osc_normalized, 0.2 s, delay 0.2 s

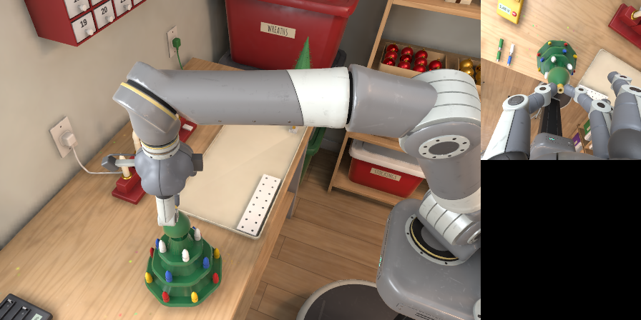R 603 267 308, 3 -6 -100, 41 -91 7, 8, tips 0 -18 175, 30 94 176, 0 14 177, -30 94 177. Camera 322 626 896, 26 -65 -72, -92 -40 3

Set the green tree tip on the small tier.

[-0.005, -0.004, -0.030, 0.005, -0.013, 0.007, 1.00, 0.000, 0.000, 0.000, 0.000, 0.000, 0.000, 0.000, 0.000, 0.000, 0.000, 0.000, 0.000]
